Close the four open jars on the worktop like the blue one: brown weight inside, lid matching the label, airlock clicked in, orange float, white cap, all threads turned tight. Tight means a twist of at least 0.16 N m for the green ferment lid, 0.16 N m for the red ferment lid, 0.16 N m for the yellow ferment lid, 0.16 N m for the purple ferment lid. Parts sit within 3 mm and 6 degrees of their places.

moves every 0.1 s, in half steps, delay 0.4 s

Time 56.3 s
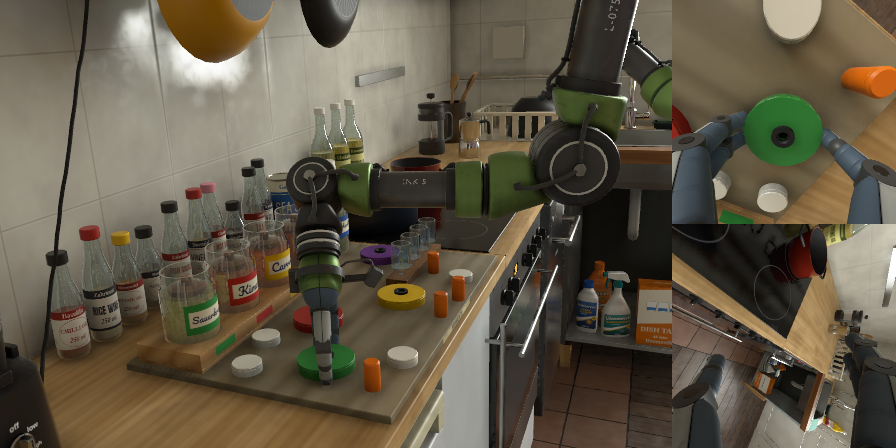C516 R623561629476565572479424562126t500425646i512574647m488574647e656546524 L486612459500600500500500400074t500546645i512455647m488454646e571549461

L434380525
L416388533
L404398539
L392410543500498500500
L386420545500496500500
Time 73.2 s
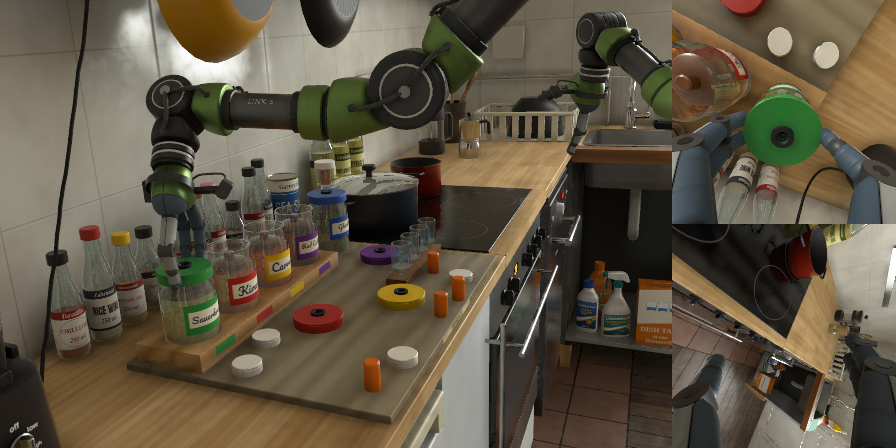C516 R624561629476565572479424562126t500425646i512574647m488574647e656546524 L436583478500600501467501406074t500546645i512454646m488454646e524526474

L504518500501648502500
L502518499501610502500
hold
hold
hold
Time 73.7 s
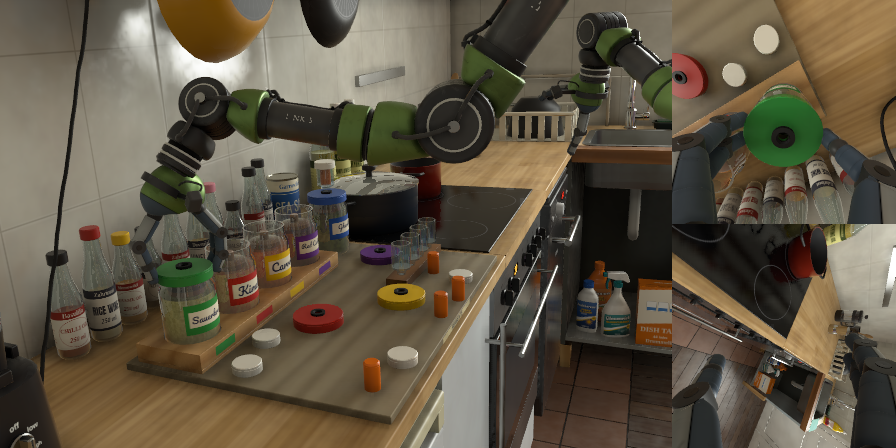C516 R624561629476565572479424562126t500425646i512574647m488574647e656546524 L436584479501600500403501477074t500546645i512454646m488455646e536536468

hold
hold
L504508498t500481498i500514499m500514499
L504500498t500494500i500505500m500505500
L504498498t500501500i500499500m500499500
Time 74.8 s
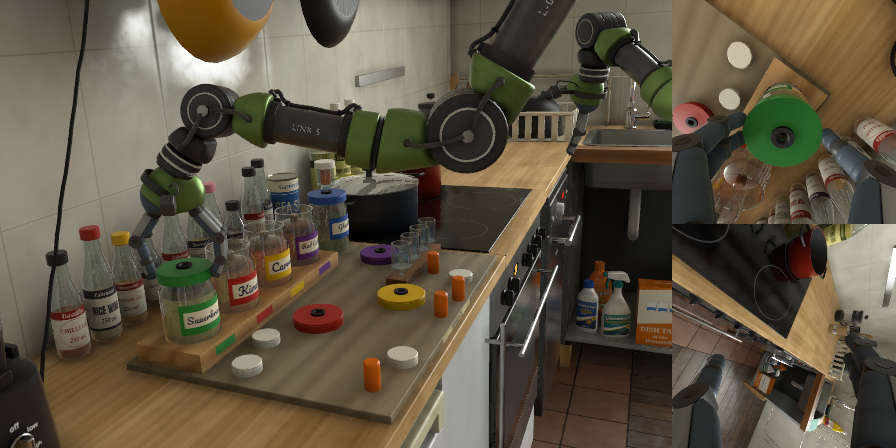C516 R623561629476565572479424562126t500425646i512574647m488574647e656546524 L436583479500600500400500495080t500549645i512451646m488452646e538537466

L552470520500454500500
L565480524498450501500t500499500i500500501
L572488525498448501500
L577494527500448500500
L582500527500448500500
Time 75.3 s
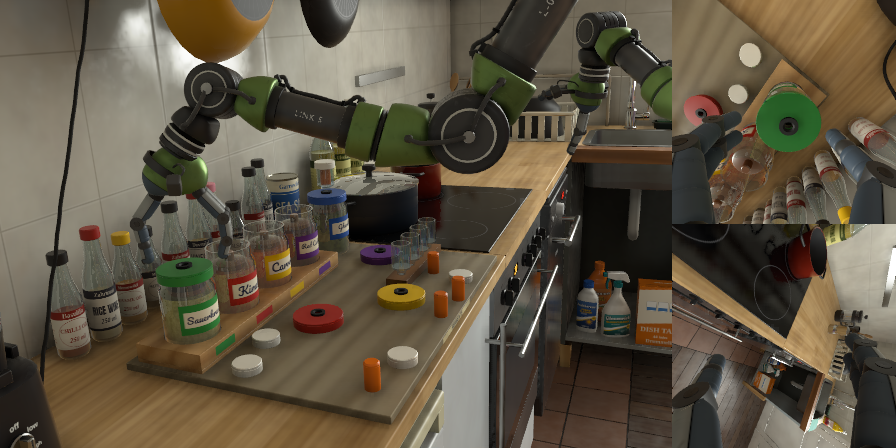C516 R623561629476565572479424562126t500425646i512574647m488574647e656546524 L440575480500600500402500480092t500556646i512446646m488446647e540538467

L583506529499448498500
L583510529499448498500
L583518529499448498500
L582522527500448500500
L582532527500448500500
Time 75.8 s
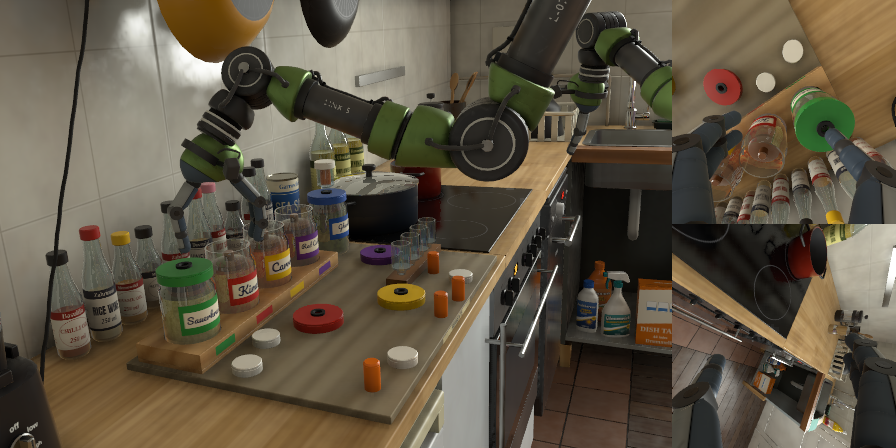C516 R623561629476565572479424562126t500425646i512574647m488574647e656546524 L454574486500600500415500448091t500555646i512446647m488446647e549542470

L582538527500448500500
L579550526499448498500
L576564524499448498500
L566582522499448498500
L555596518500452500500
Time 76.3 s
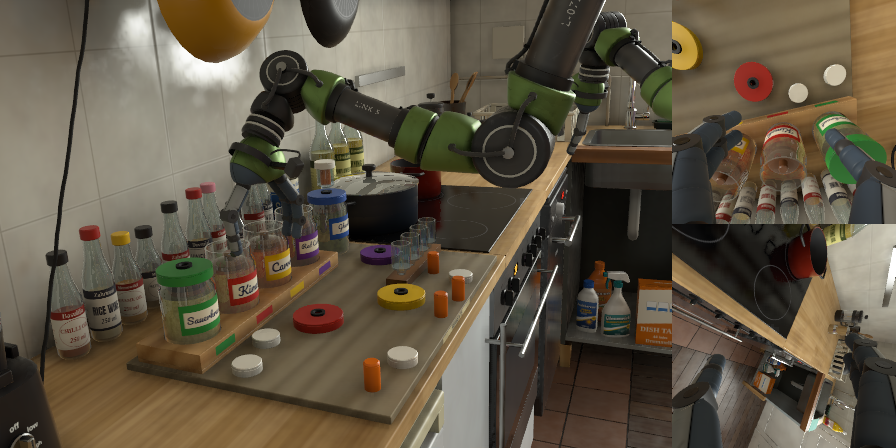C516 R623561629476565572479424562126t500425646i512574647m488574647e656546524 L468578491500600500435500424091t500555646i512446647m488446647e558545471

L539592512500462500500
L523574507500474500500
L512546503
L506524499
hold
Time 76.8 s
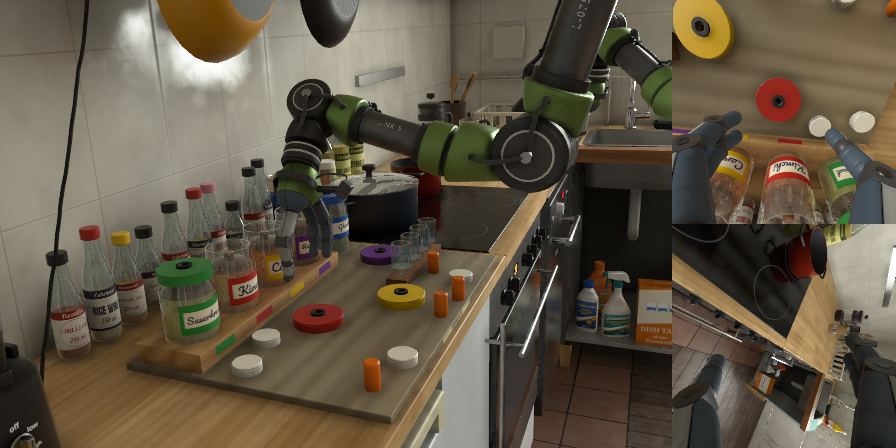C516 R623561629476565572479424562126t500425646i512574647m488574647e656546524 L481592495500600500464500407091t500555646i512446647m488446647e563546471

L502502499
hold
hold
hold
L499508498
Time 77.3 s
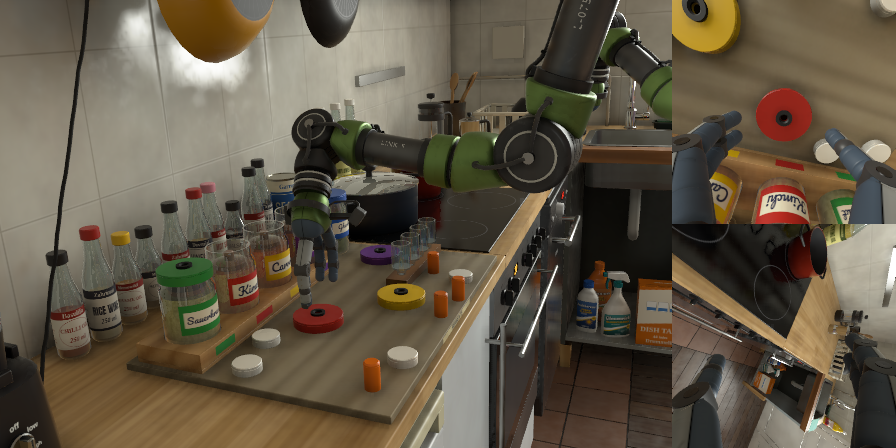C516 R623561629476565572479424562126t500425646i512574647m488574647e656546524 L483600496500600500473500404091t500555646i512446647m488446647e563546471

L499522498
L499544498
L499560498503498501500
L499560498
L501550497
L502532499
hold
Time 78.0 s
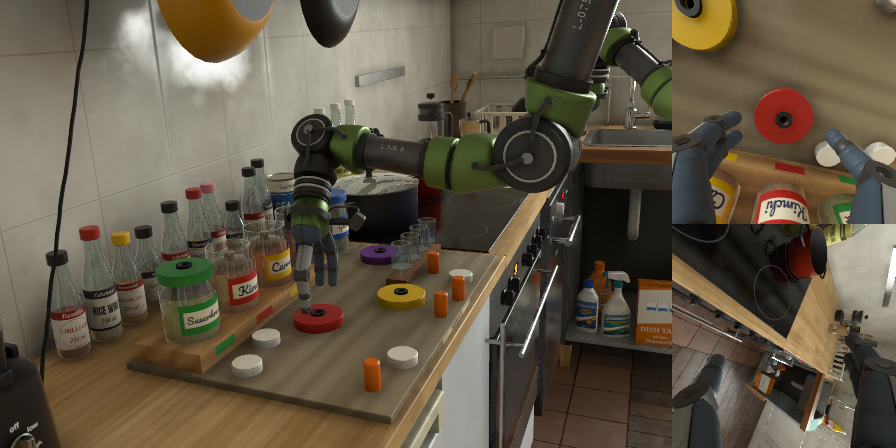C516 R623561629476565572479424562126t500425646i512574647m488574647e656546524 L483604496500600500472500404091t500555646i512446647m488446647e563546471

hold
hold
hold
Lt500495500i500504500m500504500
hold
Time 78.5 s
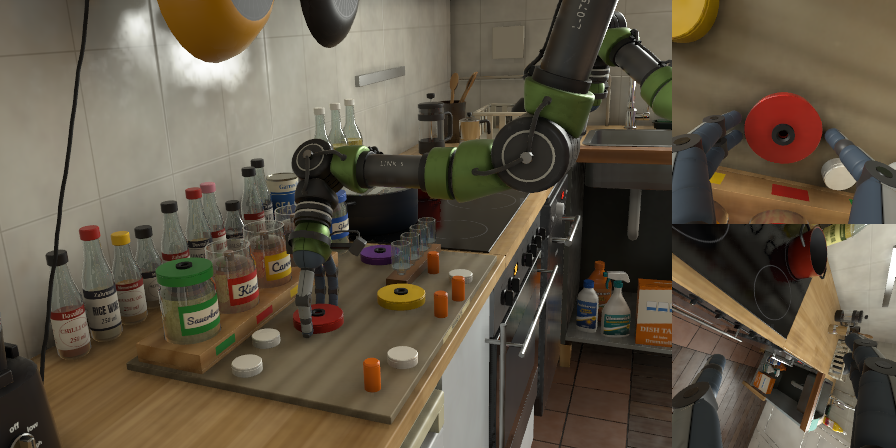C516 R623561629476565572479424562126t500425646i512574647m488574647e656546524 L483613496500600501473501404091t500555646i512446647m488446647e563546471

Lt500495500i500504500m500504500
Lt500495500i500504500m500504500
Lt500495500i500504500m500504500
Lt500495500i500504500m500505500
Lt500499500i500504500m500505500
Lt500495500i500503500m500503500
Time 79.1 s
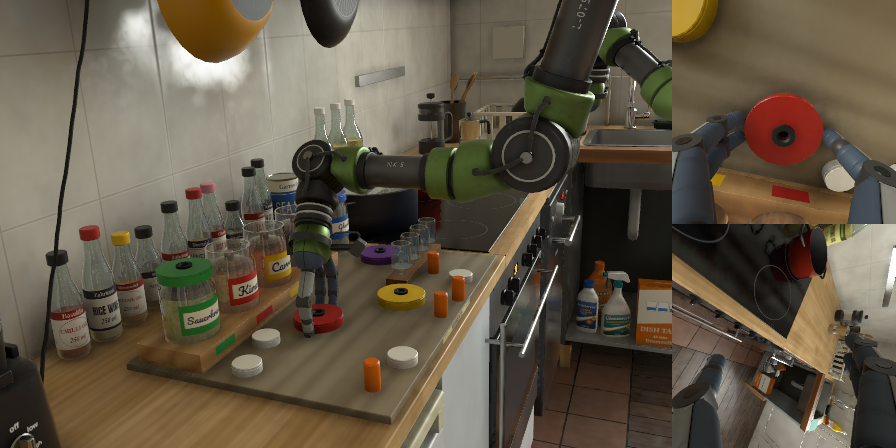C516 R623561629476565572479424562126t500425646i512574647m488574647e656546524 L483613496500600501473501404079t500548645i512451647m488451647e563546471

Lt500486499i500509500m500509500
Lt500477497i500516499m500516499
Lt500476497i500518499m500518499
Lt500476496i500520498m500520498
L502490499
L500474500500502500500
L497444499
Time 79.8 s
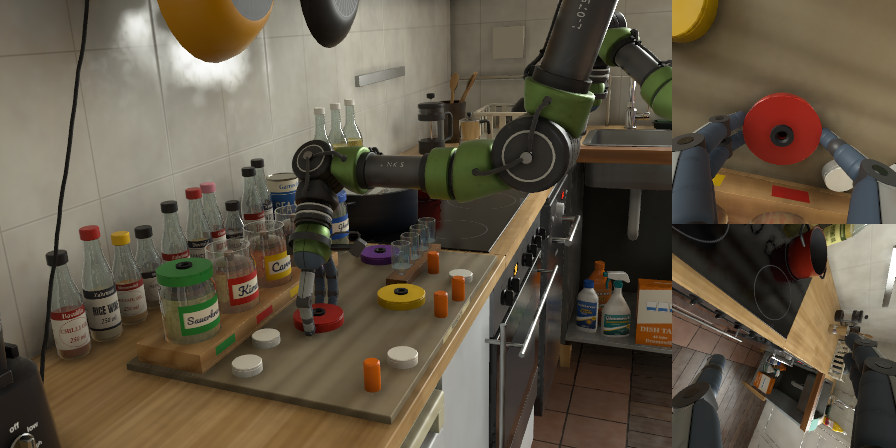C516 R623561629476565572479424562126t500425646i512574647m488574647e656546524 L483613496500600501473501404074t500544645i512453647m488453647e563546471

L494410501500504500500
L486382502500506500500
L476364505
L460362508
L439366511498500501500
L417384517497494499500
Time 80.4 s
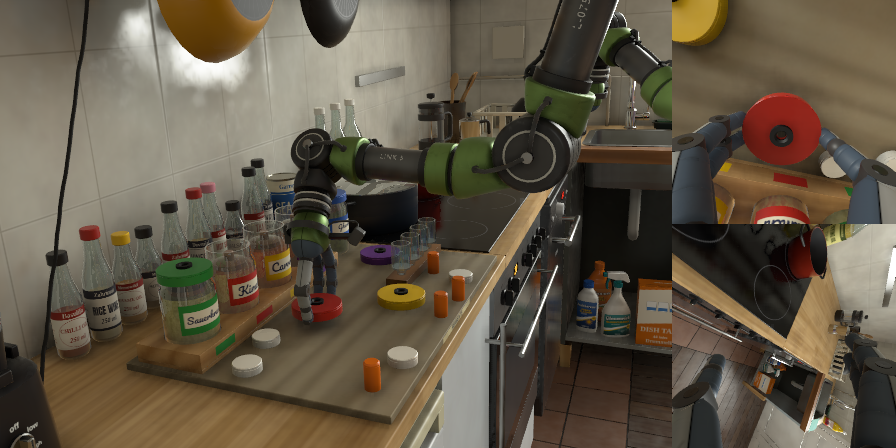C516 R623561629476565572479424562126t500425646i512574647m488574647e656546524 L482604496500600501472501404074t500544645i512453647m488453647e562546471

L393408522499488498500
L378440527499480498500
L370472529500472500500
L385496524498470501500
L417510517499472503500
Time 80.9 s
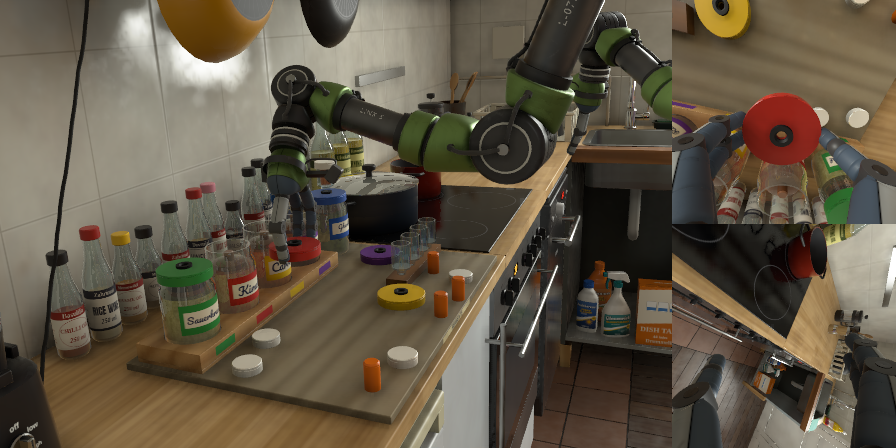C516 R623561629476565572479424562126t500425646i512574647m488574647e656546524 L469577499500600500472500404074t500544645i512453647m488453647e549541477

L453514509501480502500
L479510503501488502500
hold
hold
L502498499
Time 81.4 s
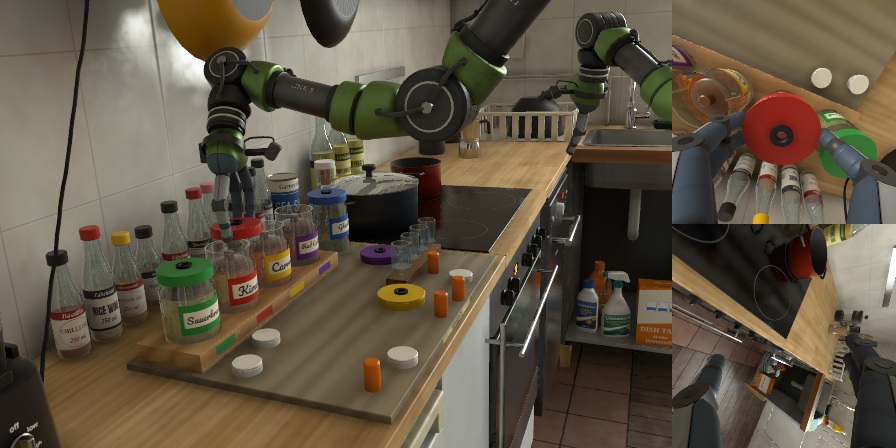C516 R623561629476565572479424562126t500425646i512574647m488574647e656546524 L449576504500600499490499401074t500544645i512453647m488453647e529527485

hold
hold
L504504498
L504510498
L503524496
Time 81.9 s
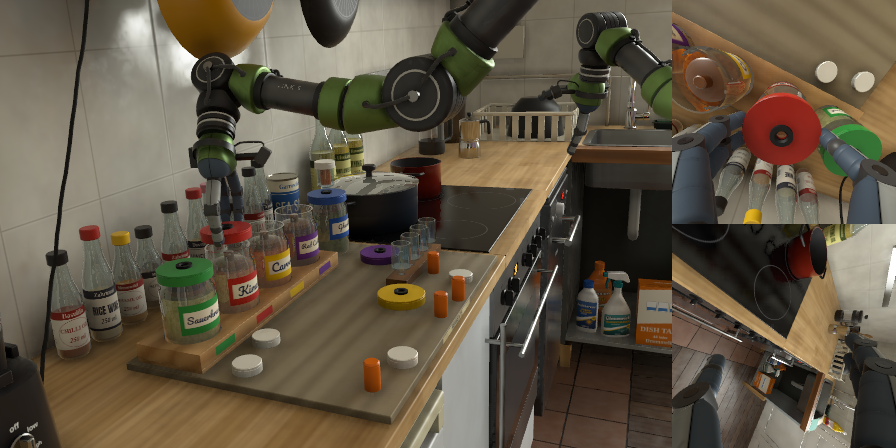C516 R623561629476565572479424562126t500425646i512574647m488574647e656546524 L448576504500600500492500400074t500544645i512453647m488453647e528526485

L503532496
L501532497
L502526499
L502516499
hold
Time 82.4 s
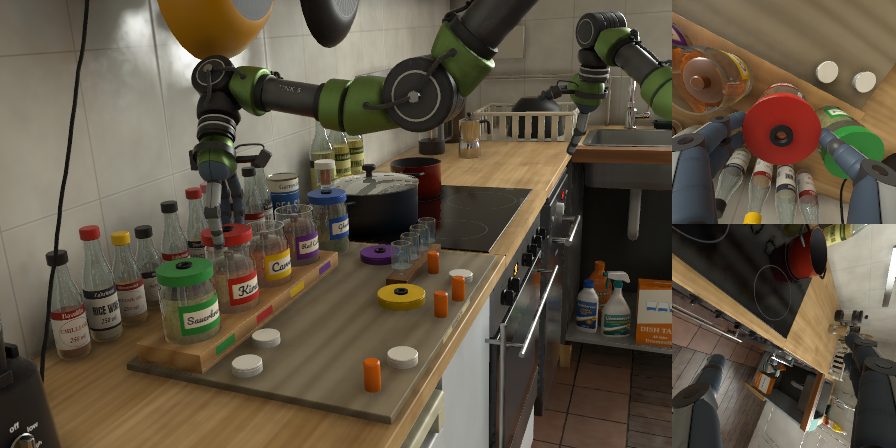C516 R623561629476565572479424562126t500425646i512574647m488574647e656546524 L448579503500600500492500400074t500544645i512453647m488453647e528526485

L504506498500500500500
hold
hold
L502506499500546500500
L502506499500590500500
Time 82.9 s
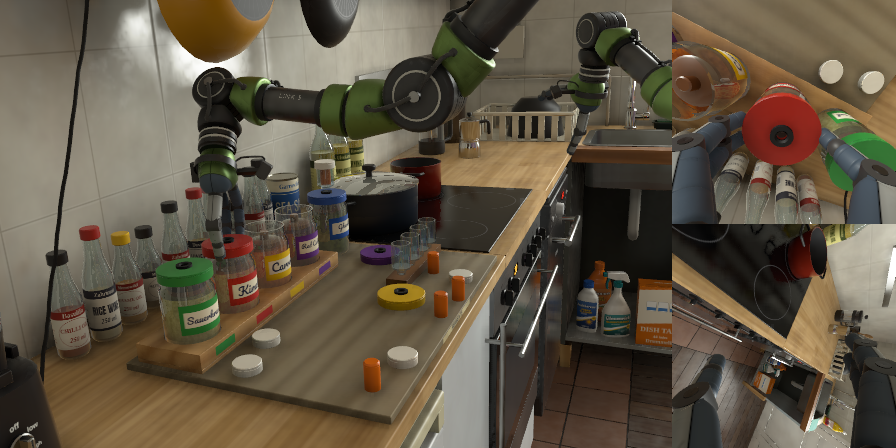C516 R624561629476565572479424562126t500425646i512574647m488574647e656546524 L448582503500600500492500400074t500544645i512453647m488453646e528526485

L500506500498630501500
L501506502498646501500
L501506502498654501500
L503506501499654503500
L503506501499656503500
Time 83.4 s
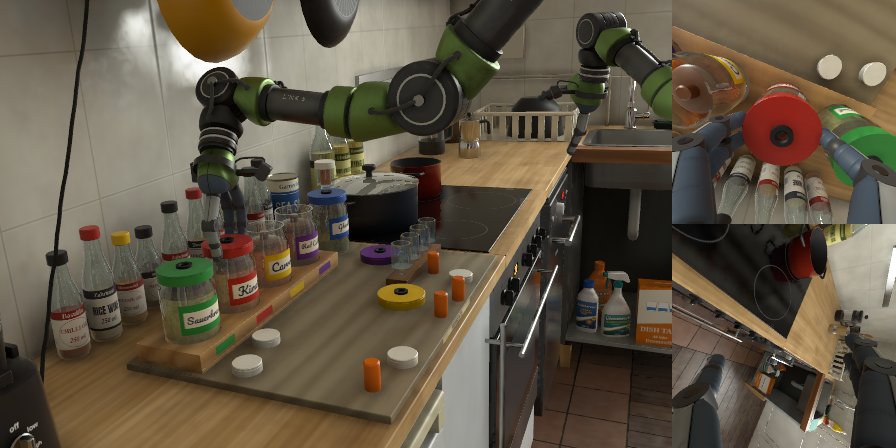C516 R623561629476565572479424562126t500425646i512574647m488574647e656546524 L448582504500600501459501409074t500544645i512453646m488453646e533530483

L503506501500648504500
L503504501500610504500
hold
L502504499
hold
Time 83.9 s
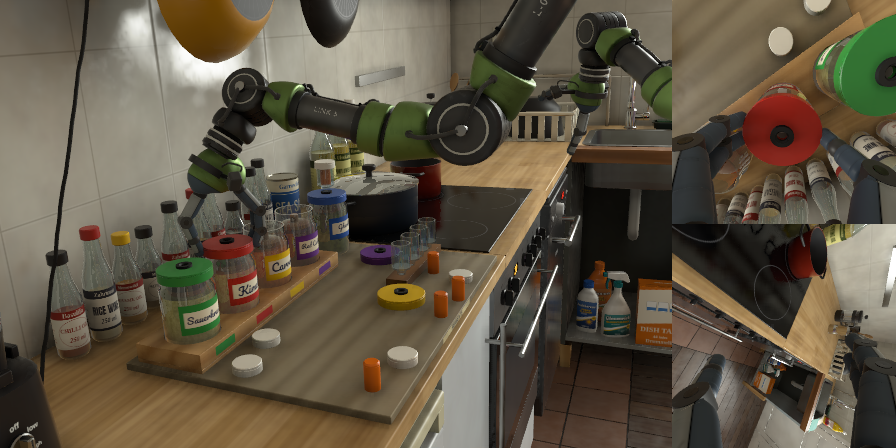C516 R623561629476565572479424562126t500425646i512574647m488574647e656546524 L447583504502600500403502477074t500545645i512454646m488454646e544539475

hold
hold
L502500499t500482498i500515499m500515499
L502496499t500494500i500505500m500505500
Lt500501500i500499500m500499500
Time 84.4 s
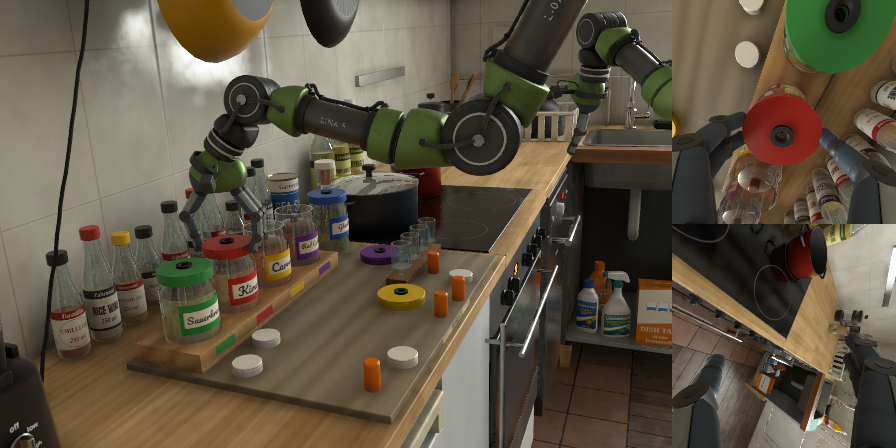C516 R623561629476565572479424562126t500425646i512574647m488574647e656546524 L447583504500600500401500514074t500545645i512453646m488454646e545540473

L502496499500494500500t500502500i500498500m500498500
L505496497500456500500t500503500i500497500m500497500
L505498497500412500500t500504500i500496500m500496500
L505498497500374500500t500507500i500495500m500496500
L504498498498356501500t500507500i500498500m500498500
L501496497499348503500t500503500
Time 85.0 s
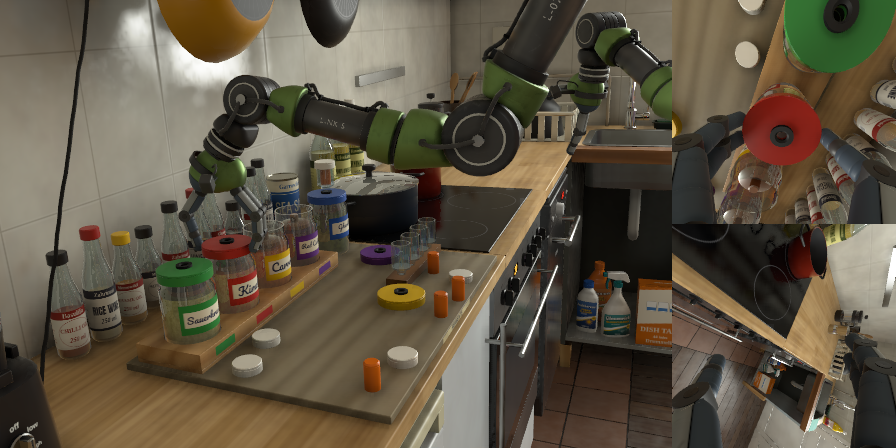C516 R623561629476565572479424562126t500425646i512574647m488574647e656546524 L447582504501600500401501513079t500547645i512451646m488451646e545540473

L499496498497346504500i500501500
L499496498496346502500
L499496498496354502500
L501494497496392502500
hold
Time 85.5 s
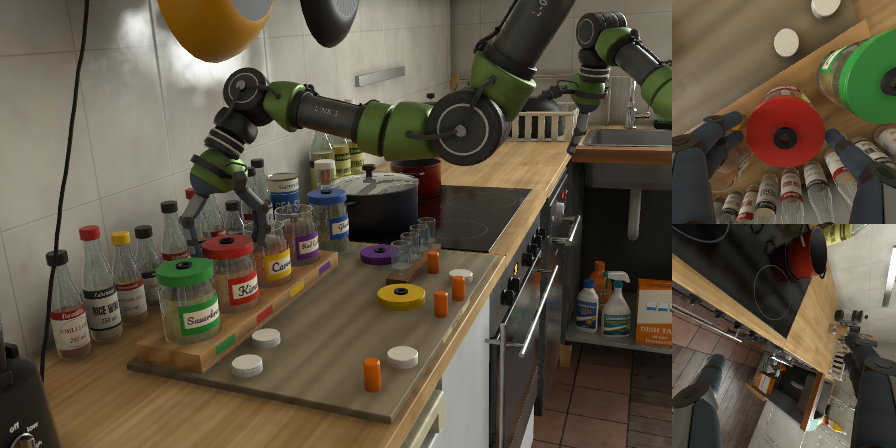C516 R623561629476565572479424562126t500425646i512574647m488574647e656546524 L448583504501600501424502435089t500554645i512447646m488448646e538535480

hold
hold
hold
hold
Lt500494500i500505500m500505500
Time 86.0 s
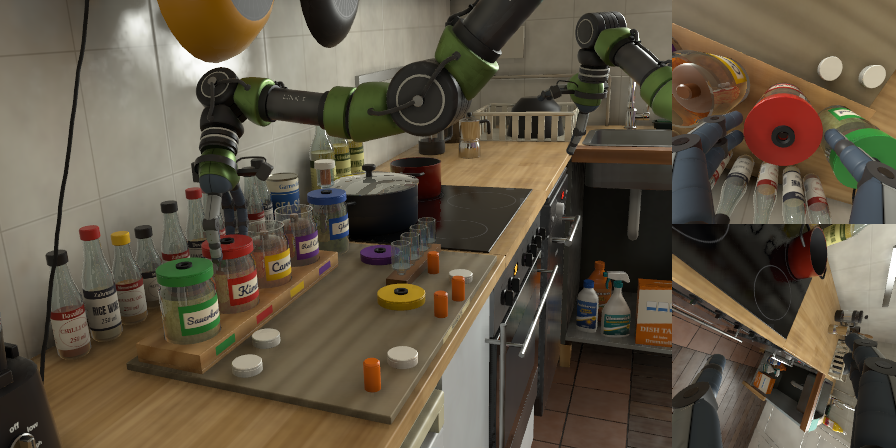C516 R623561629476565572479424562126t500425646i512574647m488574647e656546524 L448582504500600500491500400089t500554645i512448646m488448646e529527485

Li500506500m500506500
Lt500493500i500506500m500506500
L502498499500498500500t500494500i500506500m500506500
Lt500494500i500501500m500501500
Lt500491500i500506500m500506500
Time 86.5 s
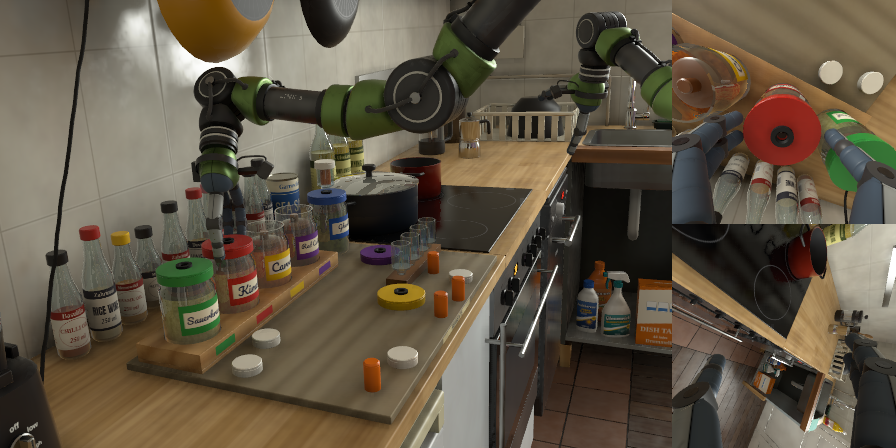C516 R623561629476565572479424562126t500425646i512574647m488574647e656546524 L448582504500600500491500400081t500550645i512451646m488451646e528526485

L502498499500500500500t500483499i500513500m500513500
L502498499t500476497i500520499m500520499
L502500499500508500500
L502504499500546500500t500476496i500520498m500520498
L502508499500590500500
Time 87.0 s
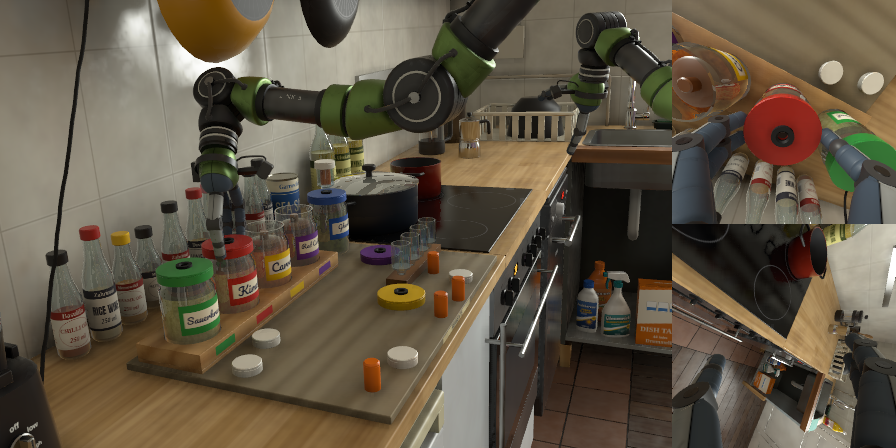C516 R623561629476565572479424562126t500425646i512574647m488574647e656546524 L448582504500600500492500400075t500546645i512453646m488453646e528526485

L503508501500626500500
L503508501500644500500
L502506499500652500500
L502506499499654503500
L504506500499654503500
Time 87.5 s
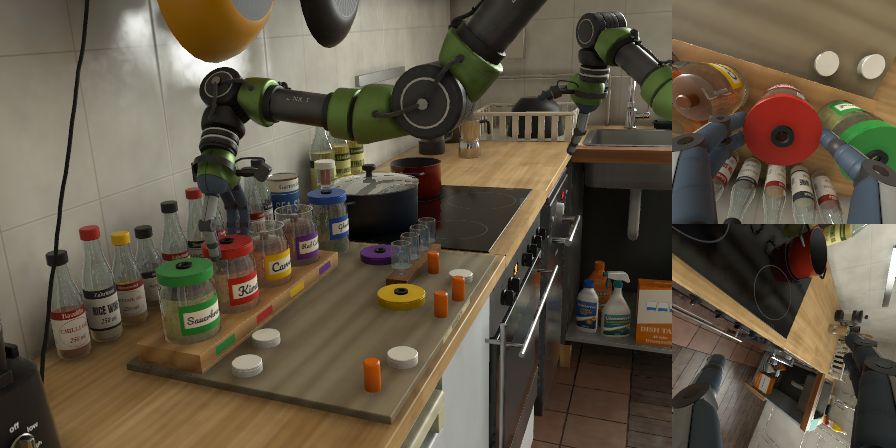C516 R623561629476565572479424562126t500425646i512574647m488574647e656546524 L448583504501600501450501413074t500545645i512454646m488454646e533531483

L504506500500646504500
L502504499502608504500
L502504499502564504500
hold
hold
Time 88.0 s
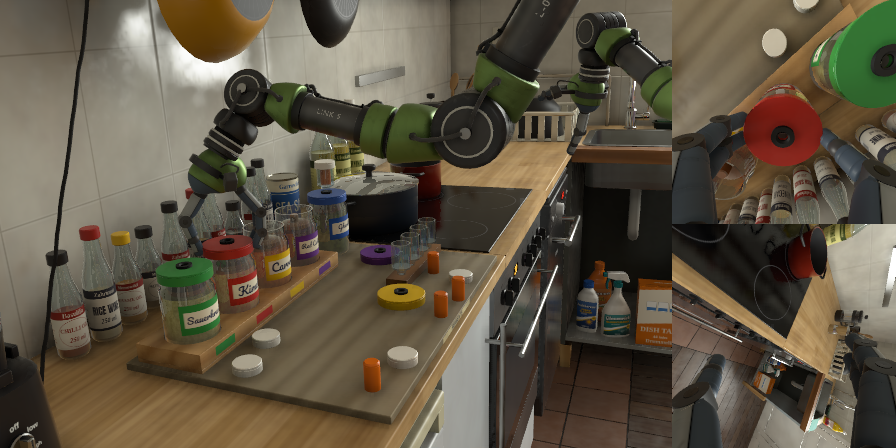C516 R623561629476565572479424562126t500425646i512574647m488574647e656546524 L448583504501600499401501486074t500545645i512455646m488455646e544539475

L502504499500504500500
hold
hold
L504500498t500482498i500515499m500515499
L504498498t500494500i500505500m500505500
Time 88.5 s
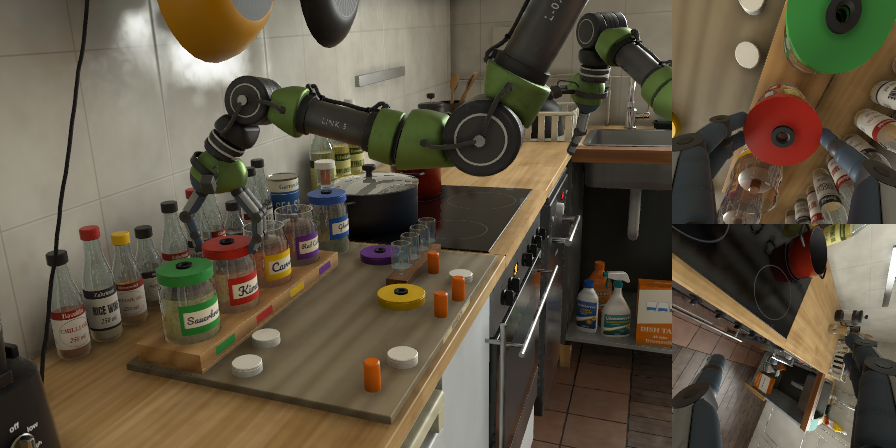C516 R623561629476565572479424562126t500425646i512574647m488574647e656546524 L448583504500600500401500514074t500545645i512454646m488454646e545540473

L504496498t500501500i500499500m500499500
L504496498501492502500t500502500i500498500m500498500
L504498498500454500500t500503500i500497500m500497500
L504498498500410500500t500503500i500496500m500496500
L504498498500374500500t500506500i500495500m500495500
L502498499498356501500i500497500m500497500
